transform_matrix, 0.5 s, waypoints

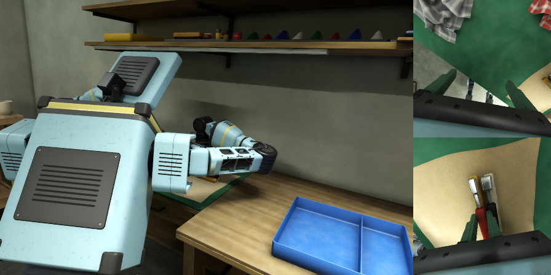R 423 -290 50, 0 0 -100, 89 -46 0, 21. L 476 81 169, 0 0 -100, 0 -100 0, 110. Base. Camera -710 -414 513, 96 9 -27, 11 -99 5
right matrix: 0.462 0.887 0.000 0.423 0.887 -0.462 0.000 -0.290 0.000 0.000 -1.000 0.050; gripper: 0.021
left matrix: 1.000 0.001 0.000 0.476 0.001 -1.000 0.000 0.081 0.000 0.000 -1.000 0.169; gripper: 0.110
base: 0.000 0.000 0.000

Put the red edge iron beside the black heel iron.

right matrix: 0.462 0.887 0.001 0.423 0.887 -0.462 0.001 -0.291 0.001 0.000 -1.000 0.050; gripper: 0.035
